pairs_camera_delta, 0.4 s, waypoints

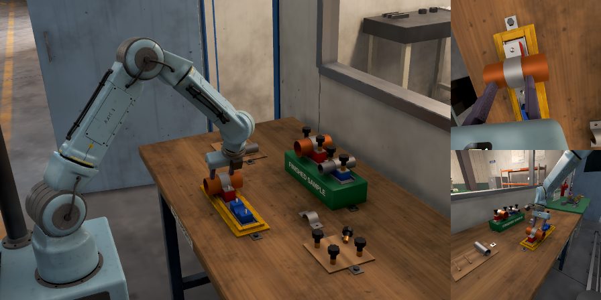R 13 65 1518, -10 66 75, 94 -19 29, 49. Base. Camera 774, -6 -91 -41

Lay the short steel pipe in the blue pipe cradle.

position x=+2 y=-42 z=+60 rotation rx=-3.0 ry=+19.3 rz=+7.5 | base forward=+0 left=+0 turn_left=+0.0
